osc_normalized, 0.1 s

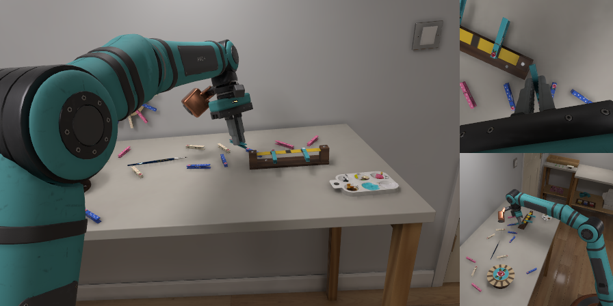R 864 -4 82, -13 -20 -97, -83 55 0, 9. Camera 130 -291 386, 84 36 -40, 36 -93 -9

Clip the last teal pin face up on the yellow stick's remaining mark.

[-0.045, -0.147, 0.008, 0.002, 0.001, -0.149, 1.00]
